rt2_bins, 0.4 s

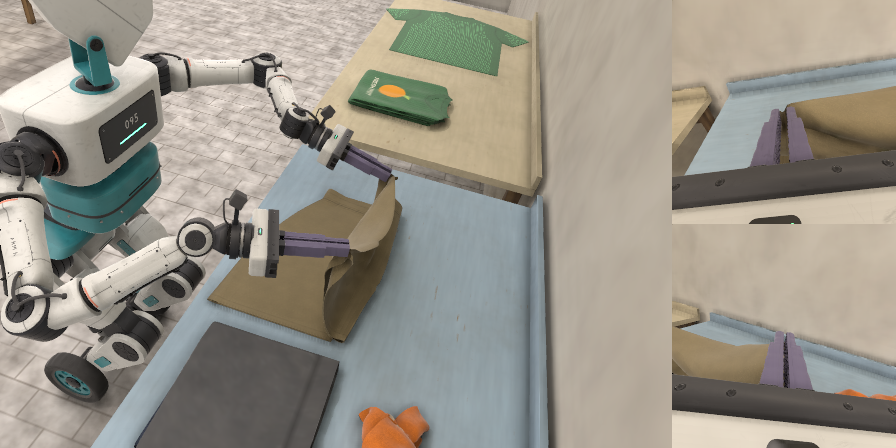R 711 -186 1034, 92 38 -6, 38 -93 0, 3. L 721 194 954, 96 1 -27, 1 -100 0, 10. Base. Camera 819 -832 1668, -14 73 -66, 95 30 12

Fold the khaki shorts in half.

0 102 127 108 130 124 127 254 115 128 120 128 128 128 243 128 128 128
